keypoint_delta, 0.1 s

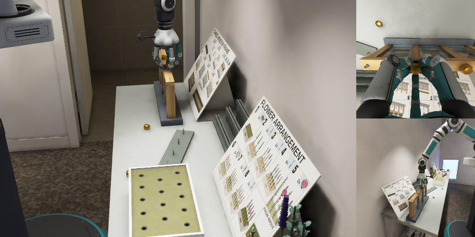R -58 582 1629, 0 100 0, 72 0 69, 30, tips 0 -23 147, 21 -7 146, 14 19 147, -14 18 147, -22 -7 147. Base. Camera 784, -1 45 89, 100 2 0

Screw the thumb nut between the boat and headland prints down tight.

R499500500522500492480500509t500499499i500500500m500501499r499499500l500500500
